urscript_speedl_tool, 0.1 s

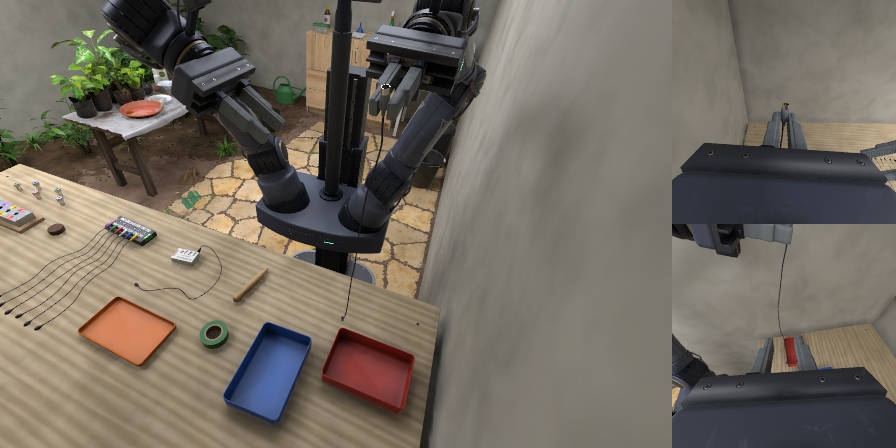R -84 207 431, 79 51 -35, -42 3 -91, 30. L 64 130 345, -42 28 -86, -90 -1 44, 10. Camera 1515, 4 67 74, 100 -7 0

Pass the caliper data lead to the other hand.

speedl(in_tool([-0.153, 0.010, 0.035, -0.13, -0.47, 0.06]), a=5) # right
rq_move(186) # right
speedl(in_tool([0.006, -0.020, 0.047, 0.49, 0.36, -0.11]), a=5) # left
rq_move(255) # left
